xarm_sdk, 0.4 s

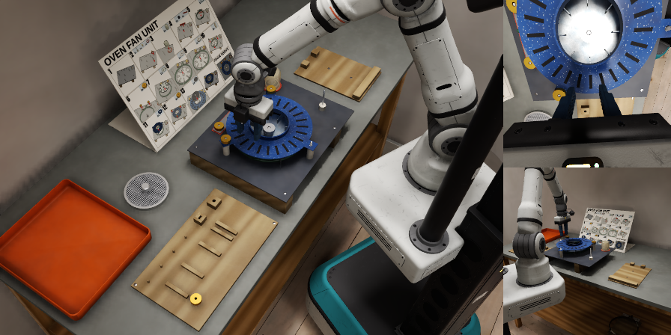R 369 364 165, 1 -1 -100, -88 -47 0, 38. Base. Camera -401 826 1170, 52 -32 -79, -52 -85 0
arm.set_servo_cartesian([368.8, 363.9, 164.7, -179.9, -0.5, -62.1])
arm.set_gripper_position(292)
base.move(0.0, 0.0, 0.0)

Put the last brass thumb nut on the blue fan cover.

arm.set_servo_cartesian([309.1, 432.6, 147.2, -180.2, -0.1, -43.3])
base.move(-0.1, 0.0, 0.0)
